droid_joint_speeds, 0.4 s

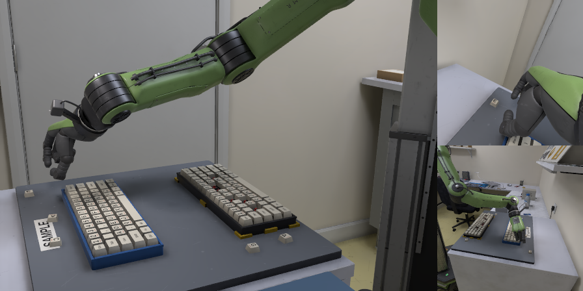R joints 8 51 68 -80 115, 389 -691 61, 20 -30 -93, -49 -85 17, 14, tips 17 26 106, 17 68 108, 6 43 74, -10 41 66. Torso joints 790. Base. Camera 1012 -24 364, -86 -43 -28, -44 90 1

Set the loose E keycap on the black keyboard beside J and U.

[0.47, -0.04, -0.63, 0.11, -0.01, 0.85, 0.000, 0.000, 0.000, 0.000, 0.000, 0.000, 0.000, 0.000, 0.000, 0.000, 0.000, 0.000, 0.000, 0.000, 0.000, 0.000]
